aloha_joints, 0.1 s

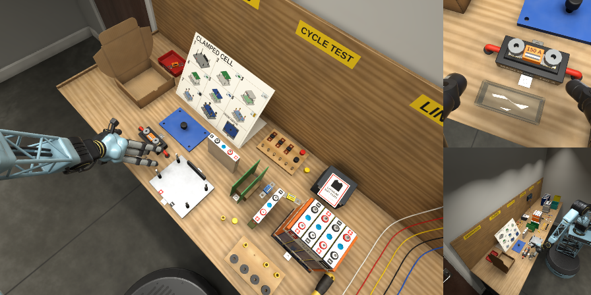R joints 26 36 -5 119 74 -24 56, 602 -454 879, 21 -61 -76, -96 -28 -4, 120, tips 0 -73 176, 30 123 158, 0 71 178, -30 125 157. Torso joints 470. Base. Camera 70 -358 1712, 29 -35 -89, -71 -70 4
[0.460, 0.628, -0.084, 2.078, 1.290, -0.413, 0.983, 0.79, 0.000, -0.073, 0.176, 0.030, 0.123, 0.158, 0.000, 0.071, 0.178, -0.030, 0.125, 0.157, 0.470, 0.000, 0.000, 0.000]

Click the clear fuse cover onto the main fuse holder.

[0.351, 0.698, -0.086, 2.039, 1.450, -0.648, 1.058, 0.79, 0.000, -0.073, 0.176, 0.030, 0.125, 0.157, 0.000, 0.071, 0.178, -0.030, 0.125, 0.157, 0.470, 0.000, 0.000, 0.000]
